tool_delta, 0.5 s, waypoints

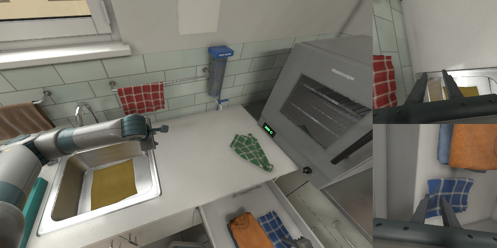R 543 1024 95, -12 91 39, -27 -41 87, 32. L -157 550 447, 2 85 52, 25 50 -83, 43. Base. Head 3 45. Camera 1670, 0 71 71, 100 0 0

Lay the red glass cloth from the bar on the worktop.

R500500462524500500506 L500500500500500500500 B500500500
